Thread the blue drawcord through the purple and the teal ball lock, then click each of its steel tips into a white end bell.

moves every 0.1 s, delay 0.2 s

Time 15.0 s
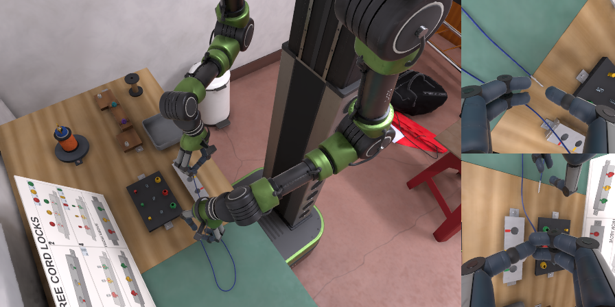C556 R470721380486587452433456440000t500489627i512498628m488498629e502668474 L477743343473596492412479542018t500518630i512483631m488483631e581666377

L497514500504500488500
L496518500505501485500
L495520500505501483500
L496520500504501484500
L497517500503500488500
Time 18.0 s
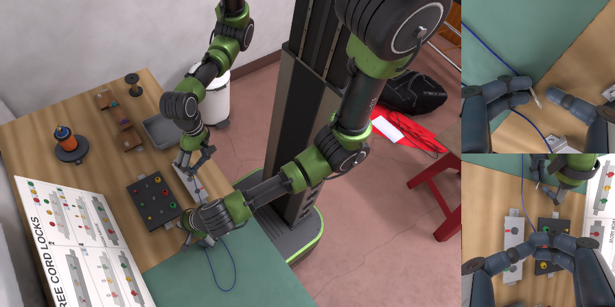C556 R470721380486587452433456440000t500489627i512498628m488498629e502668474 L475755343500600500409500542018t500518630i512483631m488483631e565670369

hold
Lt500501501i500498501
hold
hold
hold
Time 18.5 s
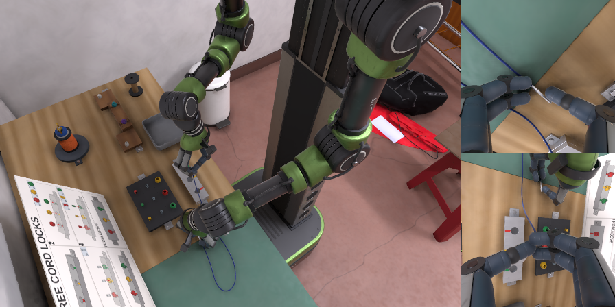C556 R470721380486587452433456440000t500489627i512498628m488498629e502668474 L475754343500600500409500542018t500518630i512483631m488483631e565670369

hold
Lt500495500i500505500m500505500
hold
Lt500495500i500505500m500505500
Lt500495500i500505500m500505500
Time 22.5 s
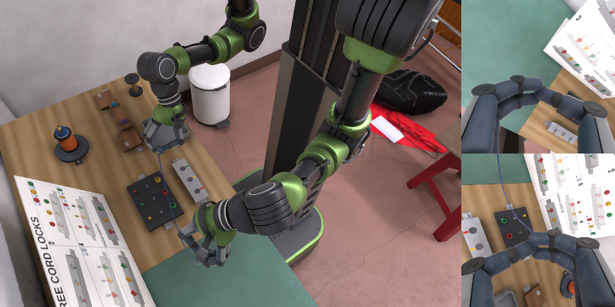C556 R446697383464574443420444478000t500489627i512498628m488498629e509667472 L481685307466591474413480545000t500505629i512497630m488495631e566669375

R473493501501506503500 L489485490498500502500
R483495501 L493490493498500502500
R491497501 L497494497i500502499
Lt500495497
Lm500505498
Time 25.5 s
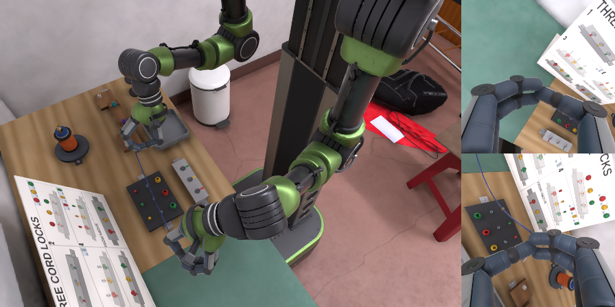C556 R434695383457573447421441483000t500489627i512498628m488498629e505669466 L476679302463588471414479546000t500505630i512497630m488495631e562670370

B500498500
B499492500
B498482500
B498471500
B498461500
B497452501
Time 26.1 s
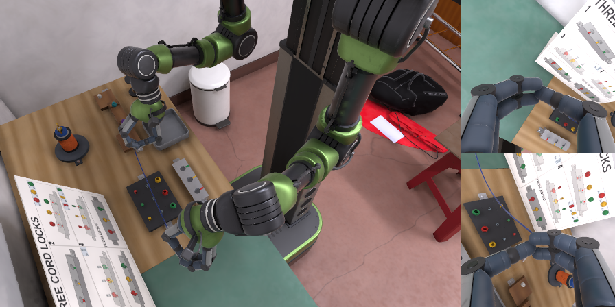C556 R431695388457573448421441482000t500489627i512498628m488498629e501669472 L473679307463588472414478546000t500505630i512497630m488495631e558670377

B496446501
B496441500
B496438500
B496437501
B496438501
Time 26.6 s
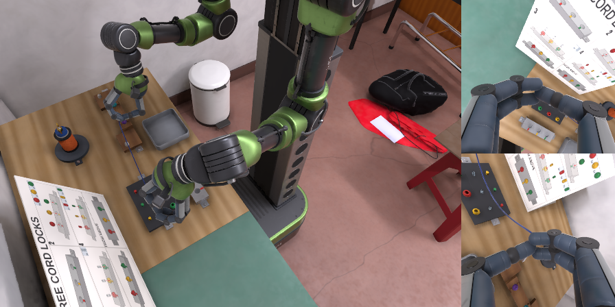C556 R415695415457573447421441483000t500489627i512498628m488498629e485669498 L456679334463588471414479546000t500505630i512497630m488495631e542670403

B496440500
B496445500
B497451500
B497459500
B498468501
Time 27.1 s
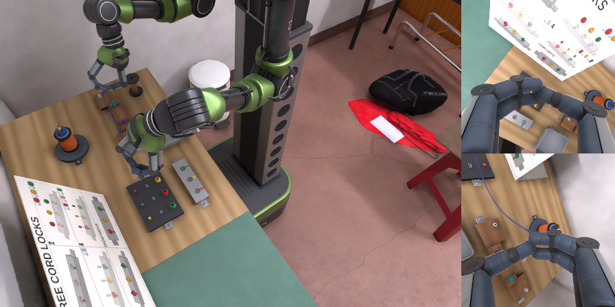C556 R397695442457573447421441483000t500489627i512498628m488498629e468669525 L439679361463588471414479546000t500505630i512497630m488495631e525670429

B499479501
B499489500
hold
hold
hold
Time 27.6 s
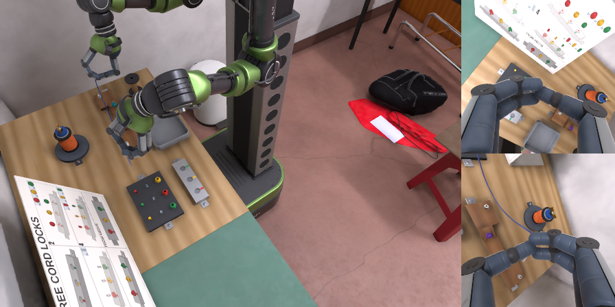C556 R392695451457573447421441482000t500489627i512498628m488498629e463669534 L434679370463588471414479546000t500505630i512497630m488495631e520670438

hold
hold
R499500503 L499499503
R498503504500501500500 L496502506
R497506505501502499500 L492506510501501501500
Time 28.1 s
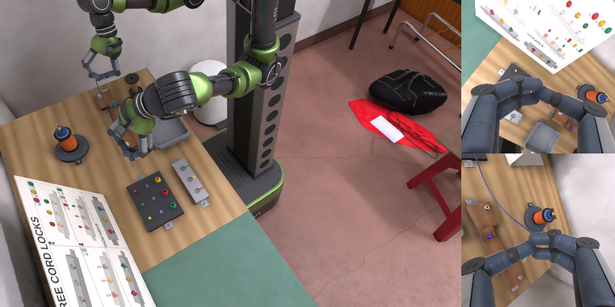C556 R392695451457573447421441482000t500489627i512498628m488498629e463669533 L434679370463588471414479546000t500505630i512497630m488495631e520670438

R494513509501504498500 L483513518503501501500
R490519513502506498500 L475519526504502502500
R486524517503507497500 L468523533505502502500
R484526519503508497500 L464525537505502502500
R483527519503509496500 L462526539506502502500t500494496m500506497
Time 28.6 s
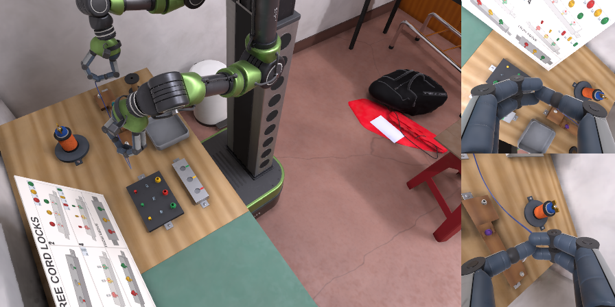C556 R389701454456575451419444486000t500489627i512498628m488498629e464669533 L427685377461589475415476546000t500504630i512497630m488495631e522670439

R483528519503509496500 L462527539506502503500t500493495i500504498m500507496
R483528519503509497500 L463528540506503502500t500492495
R484528519503509497500 L463530540505504502500t500492494i500505497
R484527519503509497500 L464533540503506501500
R485526519503509496500 L466536540502508500500
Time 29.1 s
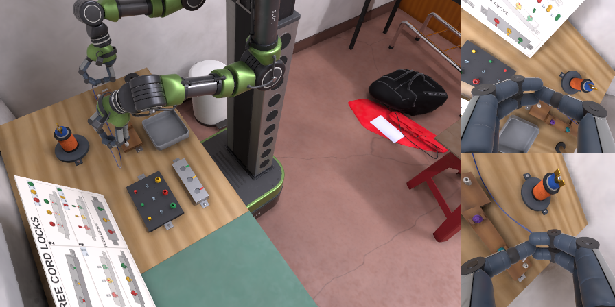C556 R381713462455580460415448494000t500489627i512498628m488498629e463669531 L410697393459590483417470547000t500504629i512497630m488495631e521670436

R486524518502509496500 L467538541502509499500
R489521516501509496500 L467539541501510498500
R492518514500509497500 L468539541501511497500
R495515512499510497500 L468539540501511497500
R496512511498510497500 L468539540501510498500
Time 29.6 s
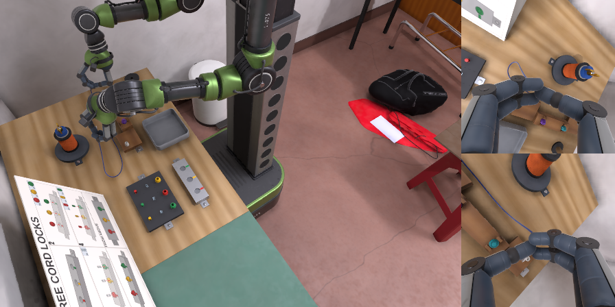C556 R376723469455583468412453504000t500489627i512498628m488498629e462669528 L395713410459591490423471556000t500504629i512498629m488495631e514670433

R497511511498510497500 L468540541501510498500
R497511511497510497500 L470539540500510497500
R498512511497510496500 L471537539500511496500
R497511511497510496500 L474533538498511494500
R497511511497510496500 L477530537496512492500
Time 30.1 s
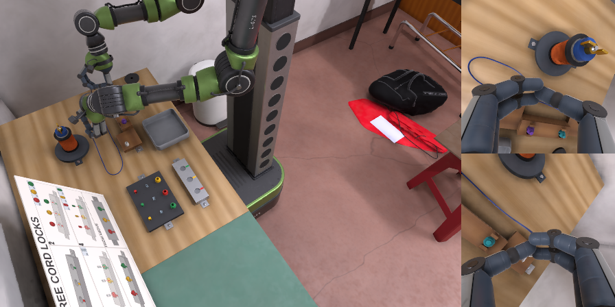C556 R374729474454584472411458519000t500489627i512498628m488498629e462669528 L382730426463593497430475567000t500504629i512498629m488495631e499668430

R497511511498510497500 L479528536494512491500
R497511510498510497500 L481527535494512491500
R498511510498509497500 L483525533494511491500
R498510509498509497500 L486523530495509491500
R498507508498507498500 L490521526497506492500
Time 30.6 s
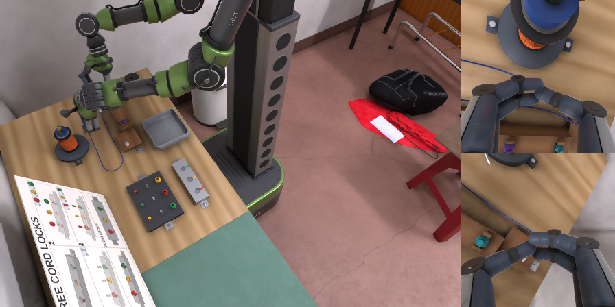C556 R372734478455586475413464532000t500489627i512498628m488498629e462669527 L372742441474596495440488579000t500504629i512498629m488495631e479662432

R499505505498505498500 L493519522499504494500
L496516518501502496500
R501500501 L498514514501501497500
L500511509
L501509506
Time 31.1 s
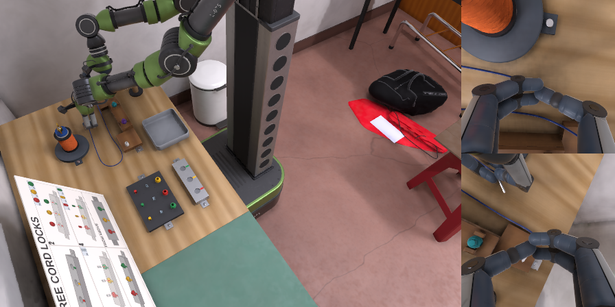C556 R371736480456587476414467539000t500489627i512498628m488498629e462669526 L369751450483598494445495583000t500504629i512498629m488495631e464654436

L502506503
L501503502
Lt500495497i500502499m500506497
Lt500496498i500501500m500505498
hold
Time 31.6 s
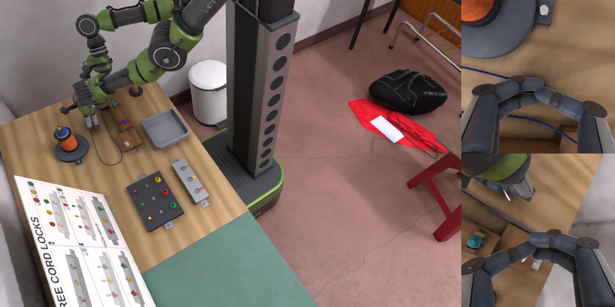C556 R371736480456587476414467539000t500489627i512498628m488498629e462669526 L369754452483598494445495583000t500504629i512498629m488496631e459651437

Lt500495497i500502499
hold
Lm500505497
hold
Li500503498
R502499499 L502499499t500494496
hold
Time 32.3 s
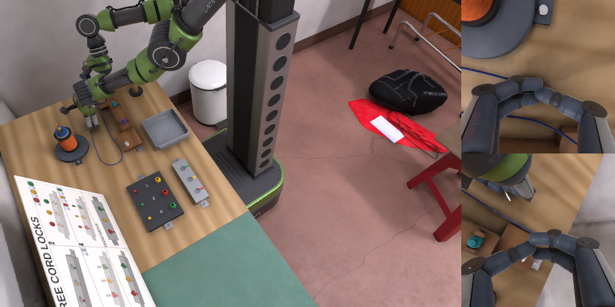C556 R371736480456587476414467539000t500489627i512498628m488498629e462669526 L369754452483598494445495583000t500504629i512497630m488496631e459651437

hold
R502499499
L502499500m500506497
hold
Lt500493496m500506496
R501499500500501500500 Lt500497499i500500501m500502499
R501499500500503499500 Lt500514510i500485510m500486509
R501499499500506498500 Lt500534515i500466516m500470513
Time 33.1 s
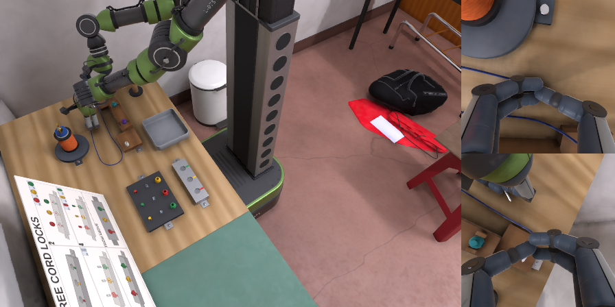C556 R371736480456587476414467539000t500489627i512498628m488498629e462669527 L369754452483598494445495583000t500504629i512497630m488496631e460651436

R502499498499509497500 Lt500540514i500458514m500463513
R502500498499512497500 L504503499t500541508i500467507m500461510
R501501498499514496500 Lt500535502i500470503m500462505
R500501497499515495500 L507507497t500516500i500473501m500461503
R500500497499515495500 L508505496t500501501i500475501m500459502
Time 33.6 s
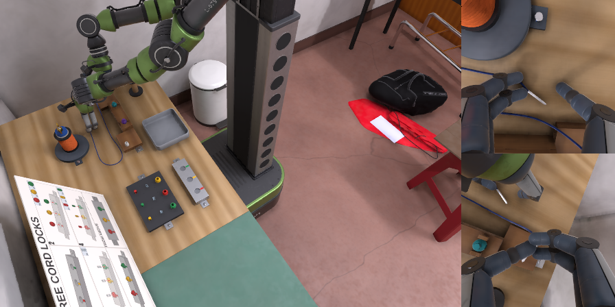C556 R372736480456588481418470549000t500489627i512498628m488498629e462669527 L367751453482598494445495583058t500546645i512466645m488475641e459651437

R501499496498515495500 L510499496t500493501i500481500m500460501
R502499497498516495500 L512491496i500497500m500461499
R502499497498516495500 L517482493500502503500t500496500i500509500m500473497
R502499498499516495500 L520472487497504507500i500512501m500498500
R503499499499516496500 L527468479494506509500m500520504
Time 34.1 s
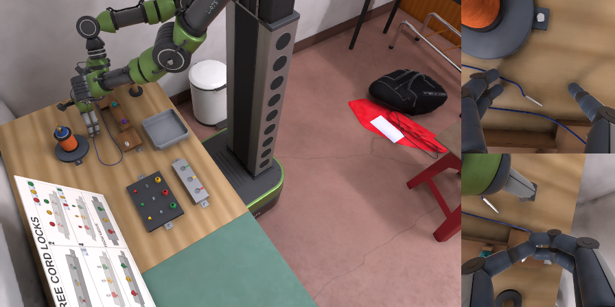C556 R372736479460591489431478569000t500489627i512498628m488498629e462670527 L370748451483598494445496583098t500550646i512443646m488427643e467656436

R503499499499515496500 L532469472492507512500i500505500m500524504
R503499497498516495500 L536471468491508513500m500519502
R503500494498516495500 L539474468490509514500m500510500
R505501489498517495500 L543478472490509514500
R508501484498518495500 L548483479490509514500
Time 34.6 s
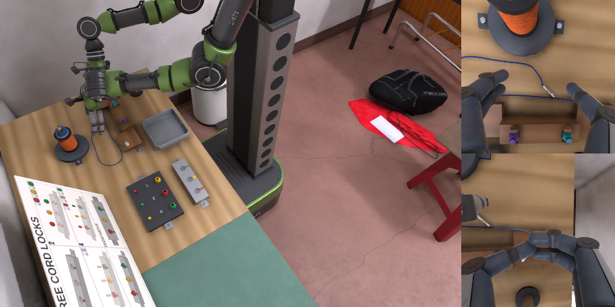C556 R373736478465594496447484583000t500489627i512498628m488499629e462669527 L382736441467593486454497589081t500549646i512452646m488450647e493667433

R511501480498518494500 L553488486490509514500
R513502478498519494500 L557492492489510514500
R513502477498519494500 L556495496489510514500
R513503476498519494500 L552498501490509513500
R513503476498519494500 L543502507492508512500
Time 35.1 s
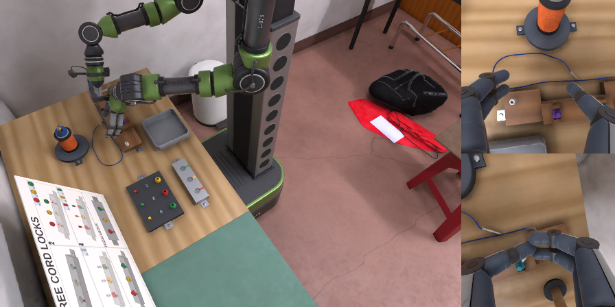C556 R377737470473596502470489595000t500489627i512498628m488499629e461669528 L403731435447582479467503594081t500549646i512452646m488452646e523670434

R513503477498519494500 L532505512493506510500
R515503481498519494500 L521507514494505508500
R516504486498519494500 L512506513496503505500
R519505490498519494500 L506504510498502503500
R521505494498519494500
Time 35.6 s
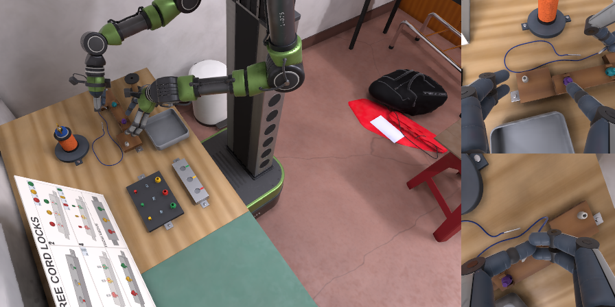C556 R383739462483598507496493600000t500489627i512498628m488499629e459670528 L415732439434572477475508596081t500549646i512452646m488452646e539667433

R522506497498518495500 L502501502
R521507500498516495500
R519508502498512496500
R516509504499508498500
R513508505
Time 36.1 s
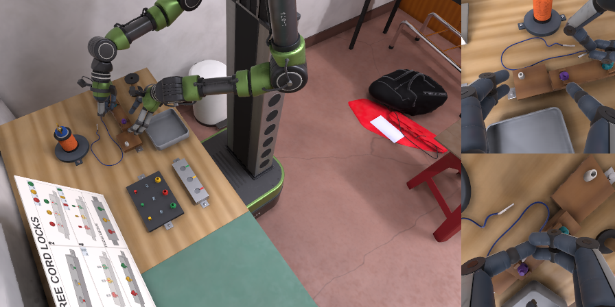C556 R391742460493599507520494598000t500489627i512498628m488499629e461669532 L416733440433571477476509597081t500549646i512452646m488452646e540667432

R509506504
R506504503
hold
hold
hold
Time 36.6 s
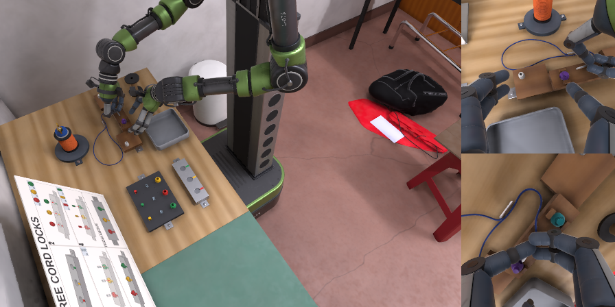C556 R395744462493600507524495597000t500489627i512498628m488499629e463669534 L416733440433571477476509597081t500549646i512452646m488452646e540667432

hold
hold
L500500501
R500500501
hold
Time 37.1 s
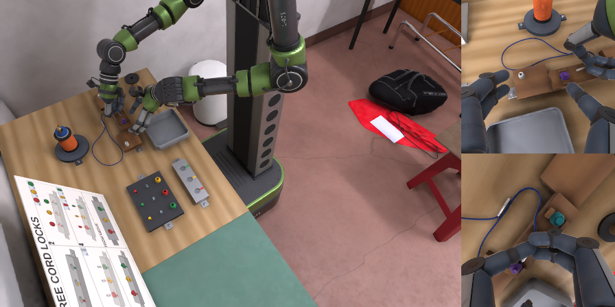C556 R395744462493600507524495597000t500489627i512498628m488499629e463669534 L416733440433571477476509597081t500549646i512452646m488452646e540667432

L500500501
hold
hold
hold
hold
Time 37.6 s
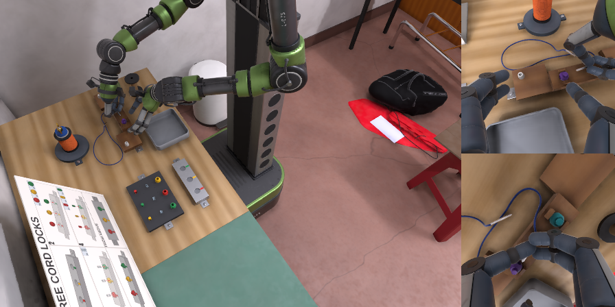C556 R395745462493600507524495597000t500489627i512498628m488499629e463669534 L415733440433571477476509597081t500549646i512452646m488452646e539667432

hold
hold
hold
hold
hold
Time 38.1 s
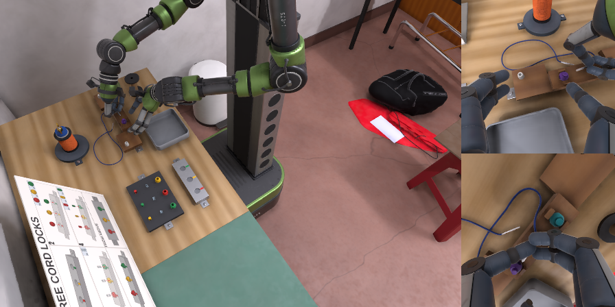C556 R395745462493600507524495597000t500489627i512498628m488499629e463669534 L415733440433571477476509597081t500549646i512452646m488452646e539667432

hold
hold
hold
hold
hold
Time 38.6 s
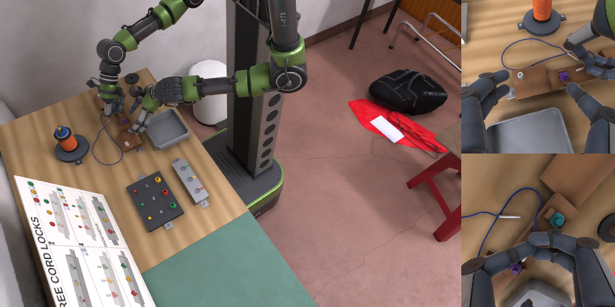C556 R395745462493600507524495597000t500489627i512498628m488499629e463669534 L415733440433571477476509597081t500549646i512452646m488452646e539667432

hold
hold
hold
hold
hold
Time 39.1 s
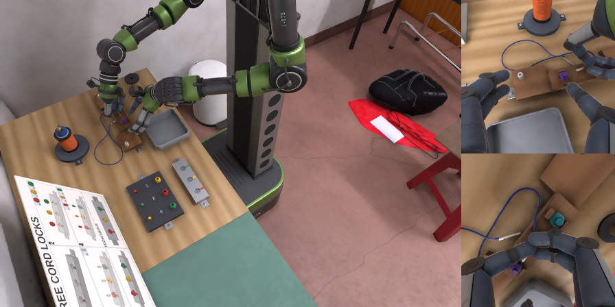C556 R395745462493600507524495597000t500489627i512498628m488499629e463669534 L415733440433571477476509597081t500549646i512452646m488452646e539667432

hold
hold
hold
hold
hold
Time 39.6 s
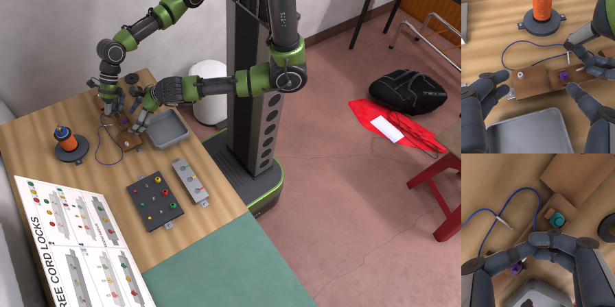C556 R395745462493600507524495597000t500489627i512498628m488499629e463669534 L415733440433571477476509597081t500549646i512452646m488452646e539667432

hold
hold
hold
hold
hold
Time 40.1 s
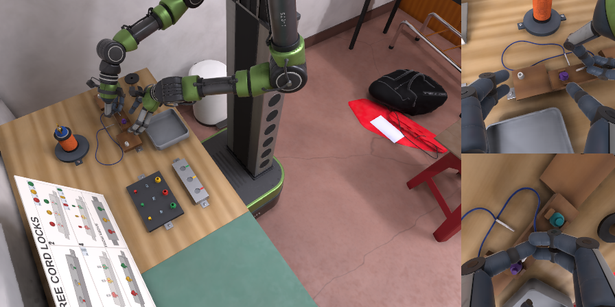C556 R395745462493600507524495597000t500489627i512498628m488499629e463669534 L415733440433571477476509597081t500549646i512452646m488452646e539667432

hold
hold
hold
hold
hold
